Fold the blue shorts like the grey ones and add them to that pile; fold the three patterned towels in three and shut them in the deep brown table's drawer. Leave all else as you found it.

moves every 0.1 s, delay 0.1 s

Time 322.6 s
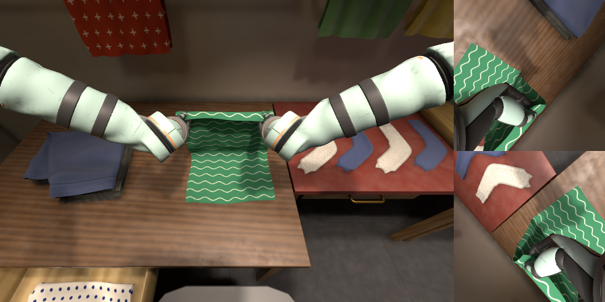C551 R525587355489500599500600500000t512542601i518545605m502541603e582517297 L469587355510500599500400500000t512460602i518454605m504457604e413518296 E500541

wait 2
R501501506 L501501506
R501505515499500500500 L501505515499500500500
R502509523497500500500 L502509524497500500500
R503512529496500500500 L503512529497500500500
R504514530497500500500 L503513530497500500500
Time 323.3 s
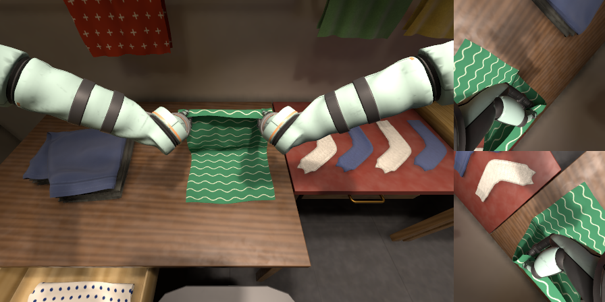C551 R526590361489502599500600498000t512542601i518545605m502541603e581520298 L470590361510502599500400502000t512460602i518454605m504457604e415520297 E500541

R504513527497500500500 L503513527497500501500
R503513523497500499500 L503513523497500501500
R503513520497500499500 L502512521497500500500
R503512518496500500500 L502512518497500500500
R503512516496500500500 L502513516496500500500
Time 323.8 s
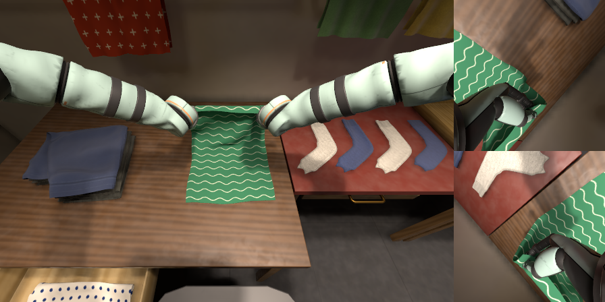C551 R527598376490508599501600492000t512542601i518545605m502541603e576526301 L472598376509508599501400508000t512460602i518454605m504457604e422527301 E500541

R502513514497500500500 L502512514496500500500
R502513512497500500500 L502512512497500501500
R502512509497500500500 L501512510497500501500
R502512507496500499500 L501511508497500500500
R502511506496501499500 L502511506497500500500
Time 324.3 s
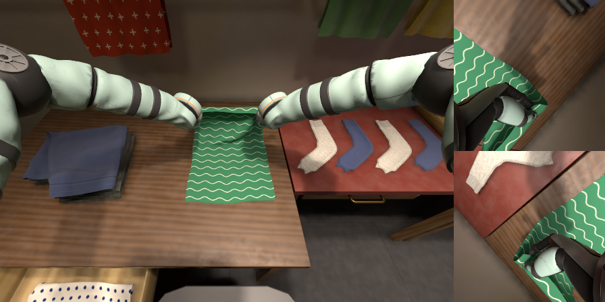C551 R528606384490515598501599485000t512542601i518545605m502541603e571531304 L473606384509515598502401515000t513460602i518454605m504457604e429532304 E500541

R501511505497501500500 L501511504497500500500
R501511503497500500500 L501511503497500500500
R501511501497500500500 L500511502497499500500
R501510500497500500500e497513502 L500511500497499501500
R501510499497500499500e499515502 L500510499496500501500
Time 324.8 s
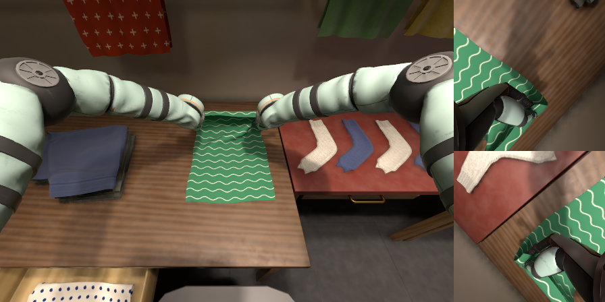C551 R529613387491521597501598479000t512542601i518545605m502541603e567536305 L473613387509521597502402520000t513460602i518454605m504457604e433538305 E500541

R501511496495500499500 L500510496494500501500
R501510493493500499500 L500510492493500501500e506505501
R500509486491500499500 L499509487492500500500e503502500
R500509481491500500500 L499509481491500500500
R500508478491500500500 L499508477491500501500
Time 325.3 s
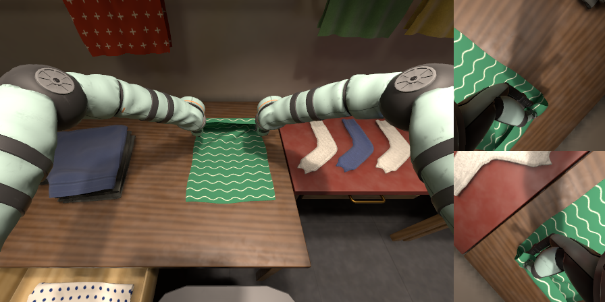C551 R529620384491532594503595468000t512542601i518545605m502541603e567539305 L473620384508532594503405532000t513460602i518454605m504457604e436540306 E500541

R500509476491500499500 L500509476491500501500
R500509478492500499500 L500509479492500501500
R500510480493500499500 L500510481493500501500
R500510482493500499500t505525484 L499510481493500501500t505471481
R501510482493500499500 L500510481494500500500
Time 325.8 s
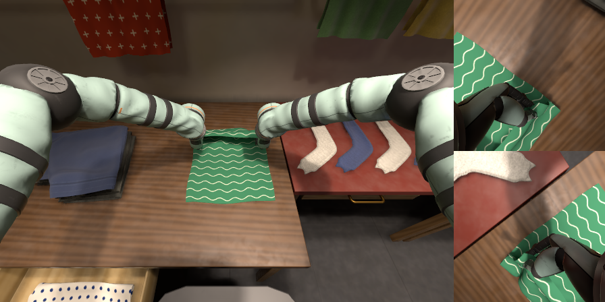C551 R529627373491546588504589454000t512542601i519545605m502541603e569539305 L473627374508546588504411546000t513460602i518455605m504457604e434539306 E500541

R501510482494501500500 L500510482494500500500
R500510482495501500500m502492496 L499510482494500501500
R500509484495500499500 L499508484495500501500
R500507486495500499500 L500507486496500500500e502503501
R500505489496500500500t505526483e497502501 L500506489497500500500
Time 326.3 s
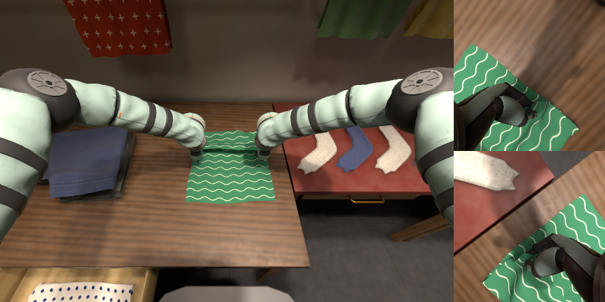C551 R529634364492556583505583444000t512542601i519545605m502542603e570540305 L473633364507556583505417555000t513460603i518455605m504457604e433541306 E500541

R500503492e497502501 L500503493497500500500
R500500495 L499500496
Ri497478488 L499499497
hold
Rm503491495
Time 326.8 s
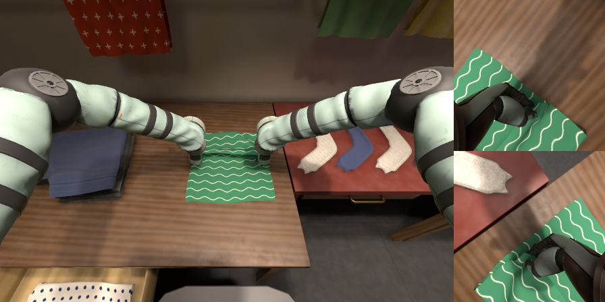C551 R529636361492559581505581442000t512543601i519545605m502542604e569540305 L473636361507559581505419559000t513460603i518455605m504457604e433541306 E500541

Li498523487
Rt504521487i497481490m502493496 Lt504475486i498520490m500508496
R500498499t502508496i498490496m502498499 L500498499t502489495i499510496m500503499
Rt501493502i499499500m502504501 Lt500504501i499501500m499498501
Rt500489503i499502500m502505501 Lt499507502i499499500m499497501
Rt501488503m501505501 Lt500508502i500499500m499496501
Rt501489503m501504501 Lt500506501
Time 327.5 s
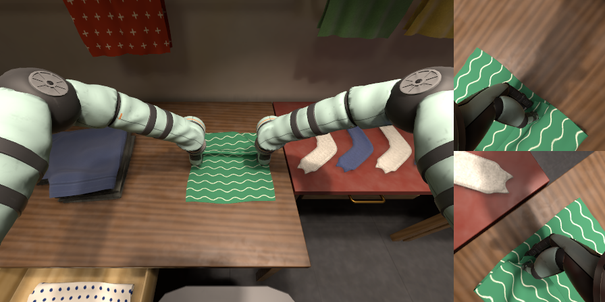C551 R529635361492559581505581441000t512536603i518547606m503545605e569540305 L473635361507559581505419559000t512466604i518453606m503454605e433541306 E500541

R500498499t501492501i499503500m501505501 L500498499t500506500i500497500m500496500
Rt500498500i500502500m500502500 Lt500501500i500499500m500499500
R500497499t500498500i500505501m500504500 L500497499t500504500i500495500m500496500
hold
Rm500502500
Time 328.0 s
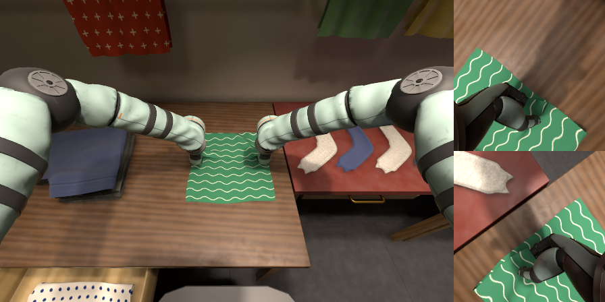C551 R529635361492559581505581441010t513528605i518550605m504551605e569540305 L473635361507559581505419559008t513472605i518451605m503450605e433541306 E500541

Ri500501500 Lt500501500
hold
hold
R500498499t500497500i500502500m500502500 L500498499t500502500i500498500m500497500
hold
Rm500502500 Lt500502500i500498500
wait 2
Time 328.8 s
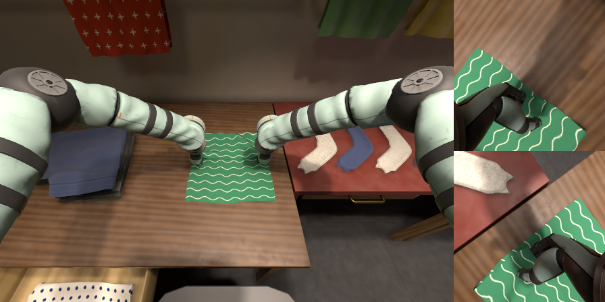C551 R529635361492559581505581441017t513525605i518554606m504554605e569540305 L474635361507559581505419559016t512475605i518446605m503446605e433540306 E500541

hold
Rt500498500i500503500m500503500 Lt500503500i500497500m501498500
hold
Rm500502500 Li500498500
Lm500499500
hold
R500498498i500499500
R500498495t500499500i500500499 L499498495
R500498490t500500499 L499498490
R500498485t500499500i500501500m500501500 L500498485i500499500m500499500
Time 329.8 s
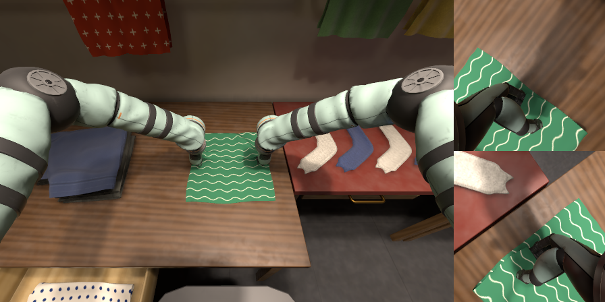C551 R529635360492559581505581441021t512522605i518556606m504557605e570539305 L473635360507559580505419559022t512478605i518443605m504443605e433540306 E500541

R500498481 L500498481
R500498482t500498500i500502500 L500498482t500501500m500499500
R500497485i500501500 L500497484
R500495487t500498500i500502500m500502500 L500495487t501502500i500498500m500498500
R500491488i500501500m500501500 L500491489t501501500i500499500m500499500
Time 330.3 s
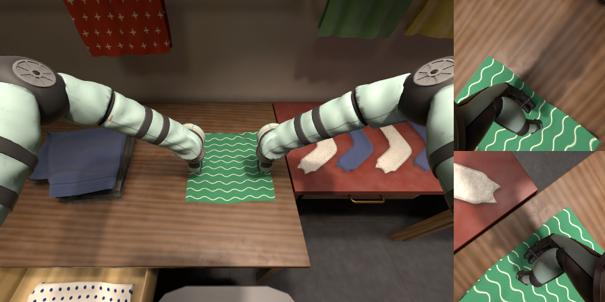C551 R529634352492559581505581442024t512521604i518558605m504558605e571536305 L473634352507559581505419558023t512479605i518442605m504442605e432536305 E500541

R500488490t500498500i500502500m500502500 L500488490t500503500i500498500m500498500
R500487492t500499500i500501500m500501500 L500488491t500501500i499500500m499500500
R500490493t500498500i500501500m500502500 L500489493t500502500i500498500m500498500
R500492495i500501500 L500491496
R500494498 L499495497
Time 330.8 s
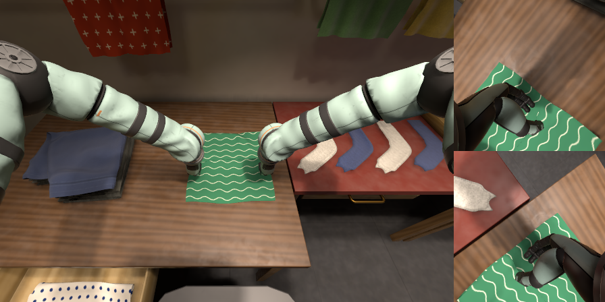C551 R530629348492559581505581442028t512519605i518560605m504560605e573531304 L474629348507559581505419558027t513481605i518441605m503441605e430531304 E500541

hold
L500498499
hold
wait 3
R499498499
hold
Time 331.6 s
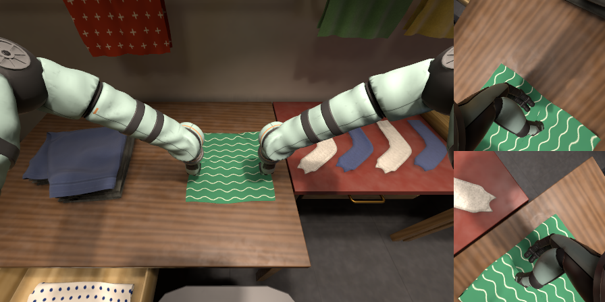C551 R530628347492559581505581441030t512518605i518561605m504561605e573530303 L473628347507559581505419559030t513482605i518439605m504439605e430530304 E500541

hold
R499498500500503502500 L500498500500497499500e503499500
R499497501500507504500 L501497501500493497500
R499497503500510506500 L502496503500489494500
R498496504499513507500e498502501 L502496504500486492500
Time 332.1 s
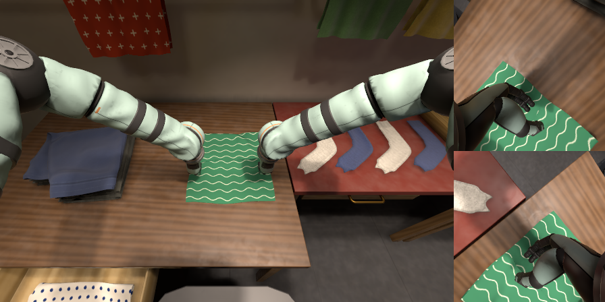C551 R529628348496559581497581441030t512518605i518561605m504561605e573530303 L474628348503559581498419559030t513482605i518439605m504439605e431530304 E500541

R498495505499515508500 L502496505500485491500
R498495505500516509500 L501496505500485491500t500501500
R497495505500516509500 L502495505500484492500
R498495505500515508500 L503495504500485492500
R498495505500515509500 L502495505500485491500
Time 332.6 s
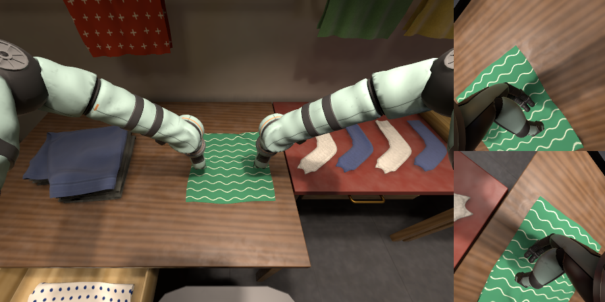C551 R528626352510560579468577445030t512518605i518561605m504561605e574530303 L475626351489560579468422554030t513482605i518439605m504439605e429531304 E500541

R498495505500515509500t501499500i500501500m500501500 L502495506500485491500i500499500m500499500
R498495506500515508500 L502496505500485491500
R497496506500515508500 L502496506500484491500
R497496506500516509500 L502495506500484492500e502502501
R498495506500516509500 L502495506499485492500t500501500e503501501
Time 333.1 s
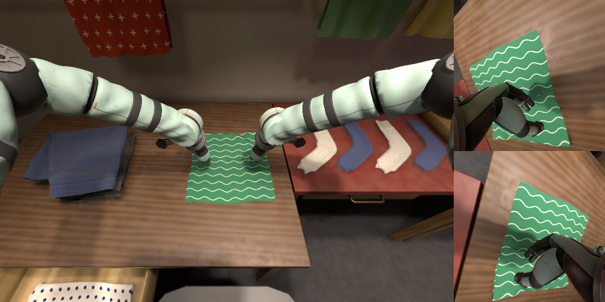C551 R527625355523563574441570459032t513517605i518562605m504562605e575531303 L475625355476563574441430541031t513482605i518438605m504438605e428532304 E500541

R498495506500515509500 L502495506500485491500
R498495506500515509500e497502501 L502495507500485491500
R498496506500515508500 L502496507500485491500
R498496507500515508500t500499500 L501496506500485492500
R498497507500515509500i500501500 L502497506500485492500
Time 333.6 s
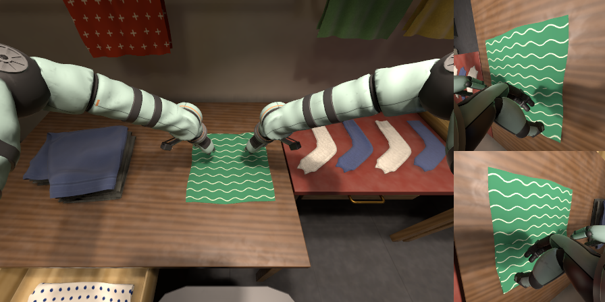C551 R527623359533568565421558479032t513517605i518562605m504562605e575532303 L476624359466568565421442521032t512483605i518438605m504438605e428532304 E500541

R499496507500515509500 L502496508500485491500
R499496507500515509500 L502496507500485491500
R499496508500515509500m500501500 L501496507500485492500t500501500i500499500m500499500
R499496508500515508500 L501497507500485492500
R499497507500515508500 L501497508500485491500
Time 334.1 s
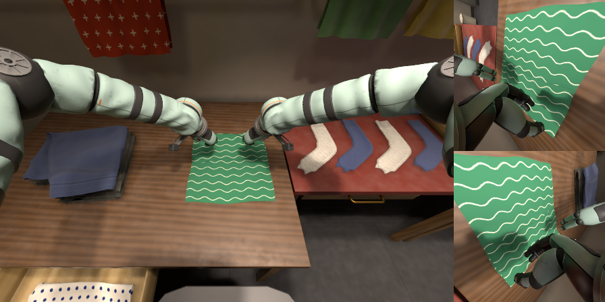C551 R526622364539575554410543504033t513517605i518562605m504562605e575534304 L477622363460575553410456496033t512483605i518438606m504438606e428533304 E500541

R499497507500516509500 L500497508500485491500
R499497508500516509500t500499500e496504502 L500497508500484491500
R499497508500515508500e495504502 L501497508500484491500e505504502
R499498508500515508500e497506501 L500498507500485492500
R500498508500515509500e497506501 L500497508500485492500
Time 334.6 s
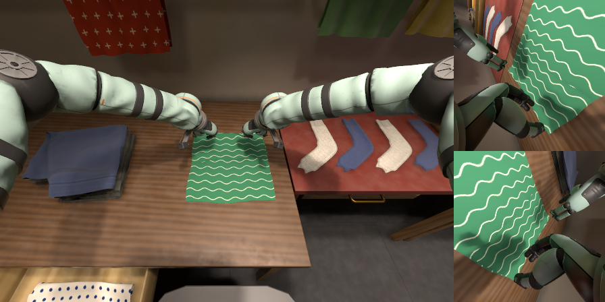C551 R526621368540582541410529531034t513516605i518562605m504563605e574535304 L477621368460582540410471468034t512484605i518437606m504437606e429535304 E500541

R500498507500515509500i500501500m500501500e498507501 L500498508500485492500t500501500i500499500m500499500
R501498508500515508500 L499498508500485491500
R501498508500515508500 L499498508500485491500
R501499508500515509500 L498499508500485492500
R501499508500515509500t500499500 L498499508501484492500
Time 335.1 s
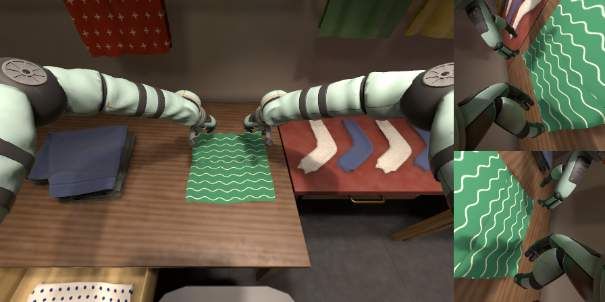C551 R526622373536589529419515557035t513516605i518563605m504563606e573538304 L477622373463589528419485443035t512484605i518437606m504436606e430537305 E500541

R502499508500516508500 L499499507500484491500
R502499508500516508500 L499499507500485491500
R501500507501515508500 L498500508500485492500
R502500507501515508500 L498500508500485492500
R502500508500515509500 L498500508500485491500
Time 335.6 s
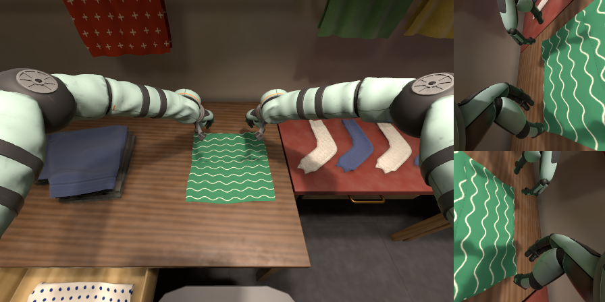C551 R526623378529594518438503579036t513515604i518563605m504564606e572542305 L476623378472594517438496421035t512485605i518437606m504436606e431541305 E500541

R502500508500515509500 L498500507501485492500
R503500506500514507500 L497500506501486493500
R502500505500511506500 L497500505500488493500
R501499504500508505500 L498500503500491495500
R502499502501506503500 L499499502500494497500
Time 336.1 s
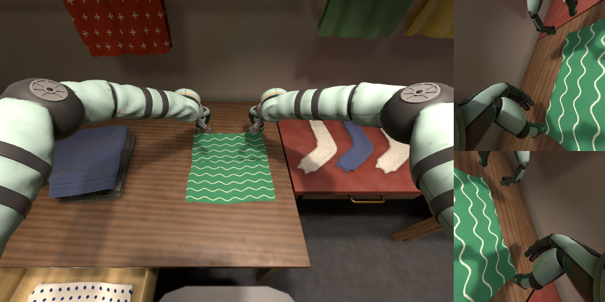C551 R527623382518598511460497592036t513515604i518563605m504564606e571546305 L475624382482598511461503408035t512485605i518437606m504436606e432545306 E500541

R501499500501504502500
Re495500501 L500498499
R500498498500500500500
hold
hold
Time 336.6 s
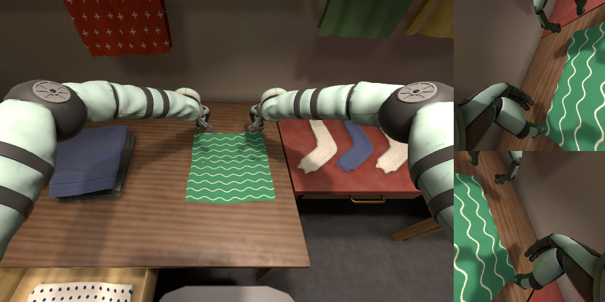C551 R527623383516598511465495593036t513515604i518563605m504564606e570546305 L475624383483598510464503407035t512485605i518437606m504436606e433545306 E500541

R500500501500502501500 L499499500500498499500e505502500
R501501503499505503500 L498501502500495497500
R501503506499508504500 L497504503499492495500
R501506509499510505500 L495506505499489494500
R501508509499511506500 L495508505499488494500
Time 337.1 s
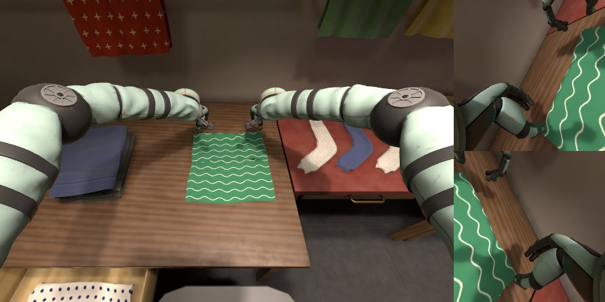C551 R528625386513599508474495596036t513515604i518563605m504564606e568548306 L474625385488599508473504404035t512485605i518437606m504436606e434547306 E500541

R500509507499512506500 L496509504499488494500
R501510504499512506500 L497510502499489494500
R501510503500511506500 L497511501499489495500
R501512501499509505500 L498512500499491496500
R500513499499507503500 L499512499499494497500
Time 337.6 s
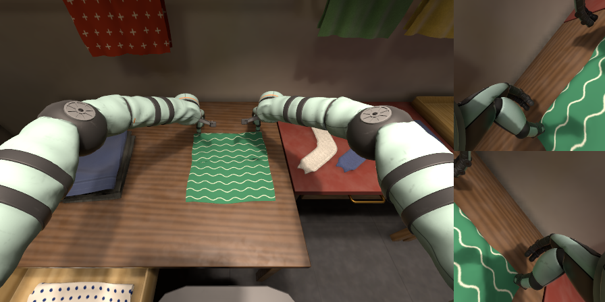C551 R528632390502600504495496600036t513515604i518563605m504564606e562556306 L473632387498600503495503400035t512485605i518437606m504436606e437554306 E500541

R500513498499504501500 L500513498498497498500
R500512498498501500500 L500512498498499499500
R500510497 L500510498
R501506497 L499506498500500500500
R501501497500500500500 L500502497
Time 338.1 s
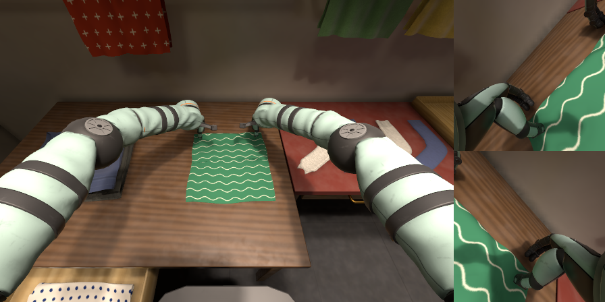C551 R528639390501600500500500600036t512515604i518563605m504564606e557564304 L473639388500600500500500400036t512485605i518437606m504436606e441562305 E500541

R500501497 L500502497
Lt501502500
hold
Rt500501500i500498500m500498500 Lt501501500i500501500m500501500
Rt501506499i500495499m500497499 L500501497t501494499i500505499m500503499
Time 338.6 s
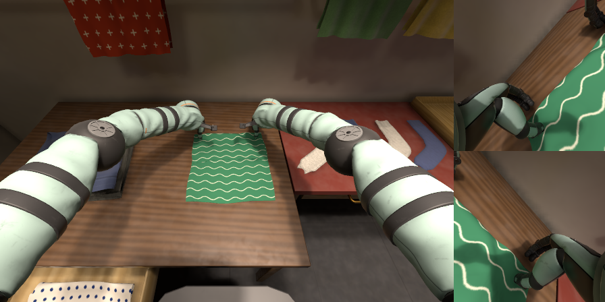C551 R528639390500600500500500600035t513516604i518563605m504564606e556566305 L473639388500600500500500400034t512484604i518437606m504436606e441563305 E500541

R500500496t500502500i500498500m500497500 L500501496t502486498i499510498m500505499
Rt500505500i500497500m500498500 L499501496t503476494i499516496m500509498
R501500496t501514497i499491498m500495499 L500501496t503474491i499516495m500509497
R501500496t500503500i500496500m500496500 L500500497t500506502i500497502m500500501
R500500496t501505499i500497499m500497499 L500499496t499507503i500496502m500499501
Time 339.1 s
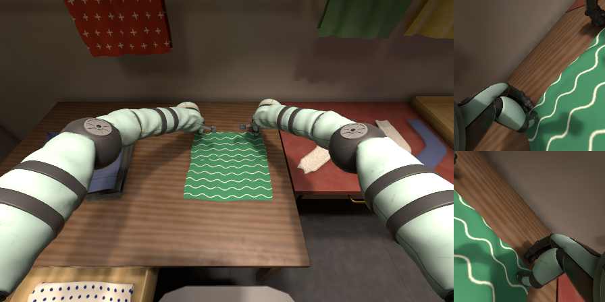C551 R528639389501600500500500600021t513523603i517556604m504559605e557565305 L473640387500600500500500400002t514463599i517451602m504446603e440562305 E500541

R500499495t502513497i500492498m500494499 L500498495t500495499i500505499m500503500
R500499495t500499502i500498501m500496501 Lt503477490i500516494m500509497
R500499495t500498502m500497501 L499499495t503474486i500519492m500511496
R500498495t499497503i500500502m500497501 L499498495i499516493m500509497
R500499495t500501500i500498499m500498499 L500498495t503479488i497517492m500507498
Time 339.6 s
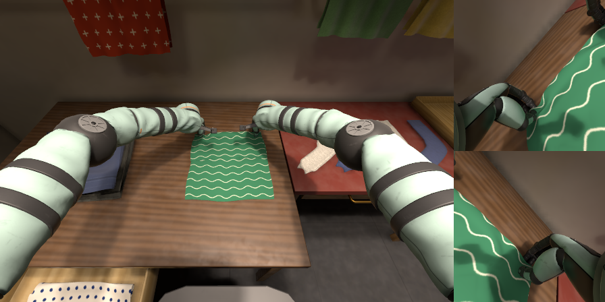C551 R528639388501600500500500600012t513529603i518553605m504553605e559563305 L473640385500600500500500400000t515460599i522453603m503452602e439560305 E500541

R500500495t502516494i499487495m500493497 L500498495i493515493
R501500494t504528486i499479491m500488495 L500499495t502480489i493516493m501507498
R501499495t504529483i499479490m500488495 L500499496t504480488i496519491
R500498495t504525485 L500499496i496520491m501508497e504499500
Rt504526485i499481490m501491496 L500499495t504479487i496520490m500509496
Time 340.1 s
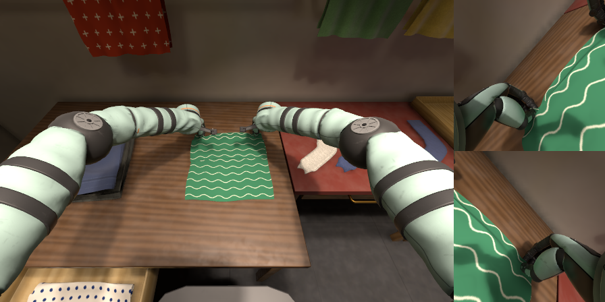C551 R528640386501600500500500600000t514536602i518547604m503547603e561562305 L473640384500600500500500400000t513459600i520453604m504452603e437559305 E500541

Ri498480490 Lt504478487
R500498497m501490496 Li497521489
Rt504527484i499479489
Rm500490495
Ri498478489m501490495 Lt505478486i498522489m502509496
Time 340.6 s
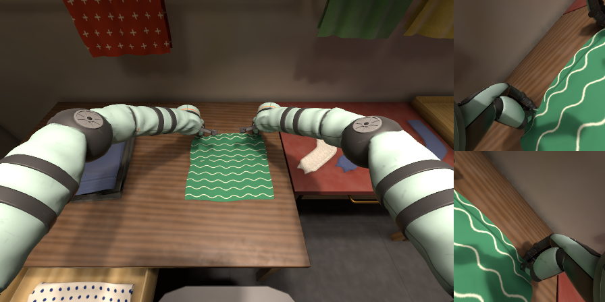C551 R528640386501600500500500600000t514536602i518547604m503546604e562561305 L473640383500600500499500400000t512459600i518452604m502453603e437558306 E500541

hold
R500495496501500500500m501490495 L499496497
R499490492502500500500e507487501 L499491495502500501500t505477486
R499482487504500500500t504528483e513476501 L500481492504500501500
R499474481506500500500 L501474487506500500500
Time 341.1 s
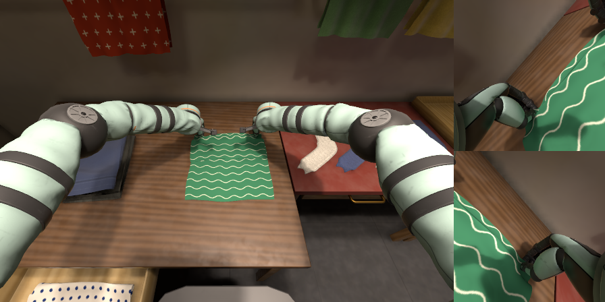C551 R527637384501600503500497600000t514536602i517547605m504545604e564558305 L473637382500600502499502400000t512459600i519452605m504453604e436555305 E500541

R499470477507500500500i499478488m500490495 L501470483507500500500i497523488
R500470475506500500500 L501471480506500500500t505477485m500510496
R500471475505500500500 L500472479505500500500
R500473475505500500500t504529483 L500473477505500500500t505476485
R500474475505500500500 L500473475506499500500i497523488m502510495e485479494
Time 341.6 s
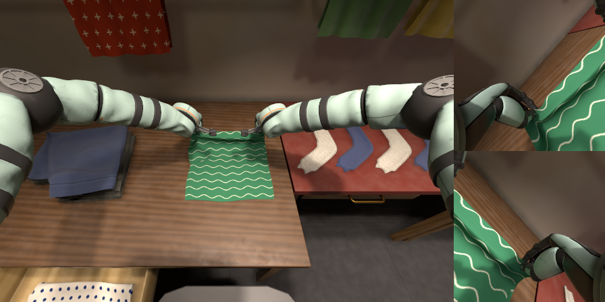C551 R527622372500599515500485599000t514536602i517547605m503545604e576542304 L473622373500599514499514401000t512459601i519453605m502454604e426540305 E500541

R500473474505500500500 L500473474506499500500e487481494
R500473474506500500500i499477488m501490494 L500473473505500500500m502510495e486482493
R500472475506500500500 L499473473505500500500t505475484i497524488e488483493
R500472477505500500500e509483493 L499473474505500500500e489482492
R500472478505500499500e507483493 L499473476505500500500
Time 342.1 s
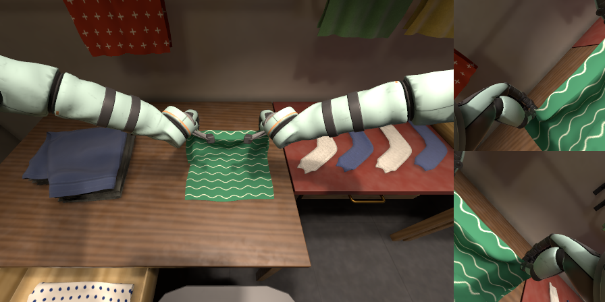C551 R527609360500597525500475597000t514536602i517547605m505545604e586533300 L473609361500597525500525403000t512459601i519453605m503454604e418529301 E500541

R500471479506500499500e506484493 L500472478505500501500i497524487m502510495
R500470482506500500500 L500471481505500501500
R500470484505500500500 L500470483505500500500
R500469485504500499500 L500469485505499500500m500510495
R500468486504500499500 L499469486504499501500
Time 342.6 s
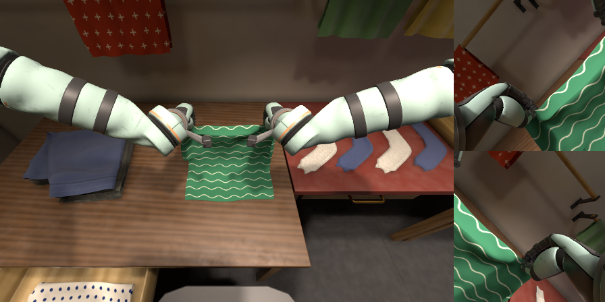C551 R527592350500593537500463593000t514536602i517547605m506545604e591524295 L473592349501593536500536407000t513460601i519453605m505454604e412520296 E500541

R500468486504501500500 L499468486504500501500e497480489
R500467487504501500500e502481490 L500467487504500500500
R500466488504500500500e502482489 L501466488504500500500t505474483
R499466488504500500500e505482488 L500466489504500500500
R500466489504500500500 L500466490504500500500
